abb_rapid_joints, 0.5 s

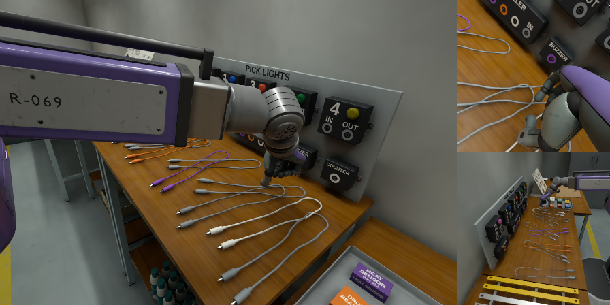R joints 25 83 31 29 -60 -47, 603 -161 76, -5 8 -100, 97 24 -3, 9, tips 17 28 104, 17 68 106, 7 37 87, -9 31 78, -18 32 70. Torso joints 693. Base. Camera 201 -432 390, 61 65 -46, 75 -66 6
MoveAbsJ [25.4,82.7,31.1,29.0,-59.7,-47.2], vmax, fine, tool0;
g_MoveTo 9.5;
Set_thumb [17.1,27.9,104.2];
Set_index [17.4,67.9,105.6];
Set_middle [6.6,36.7,86.6];
Set_ring [-8.6,31.2,78.5];
Set_little [-18.0,32.1,70.2];
Set_torso [692.6];
Set_base [0.0,0.0,0.0];

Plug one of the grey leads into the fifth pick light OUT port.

MoveAbsJ [25.3,82.8,30.4,29.0,-59.8,-47.1], vmax, fine, tool0;
g_MoveTo 9.3;
Set_thumb [17.2,28.0,104.2];
Set_index [16.6,67.9,105.1];
Set_middle [6.5,37.0,87.1];
Set_ring [-8.8,31.5,77.5];
Set_little [-17.4,32.4,70.5];
Set_base [-67.1,17.5,0.1];
